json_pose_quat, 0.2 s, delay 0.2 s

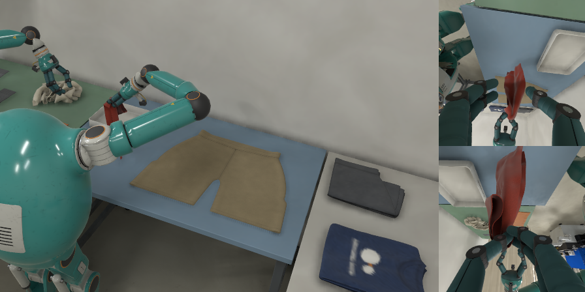R 430 -95 1091, 8 70 -71, -100 7 -5, 0, tips 0 -6 147, 12 0 146, -12 6 149. L 452 123 1094, -7 -56 -83, 100 -6 -4, 45, tips 0 32 145, 12 -30 147, -12 -31 147. Base. Camera -1027 -789 2093, 79 14 -60, 23 -97 9
{"right": {"position": [0.430, -0.095, 1.091], "rotation": [0.291, -0.639, 0.670, 0.241], "gripper": 0.000, "thumb": [0.000, -0.006, 0.147], "index": [0.012, 0.000, 0.146], "middle": [-0.012, 0.006, 0.149]}, "left": {"position": [0.452, 0.123, 1.094], "rotation": [0.186, 0.693, 0.659, -0.227], "gripper": 0.045, "thumb": [0.000, 0.032, 0.145], "index": [0.012, -0.030, 0.147], "middle": [-0.012, -0.031, 0.147]}, "base": [0.000, 0.000, 0.000]}

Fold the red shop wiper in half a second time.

{"right": {"position": [0.430, -0.095, 1.120], "rotation": [0.242, -0.646, 0.694, 0.206], "thumb": [0.000, 0.011, 0.138], "index": [0.012, -0.009, 0.142], "middle": [-0.012, -0.010, 0.141]}, "left": {"position": [0.450, 0.127, 1.099], "rotation": [0.212, 0.691, 0.642, -0.255], "index": [0.012, -0.031, 0.146], "middle": [-0.012, -0.031, 0.146]}}
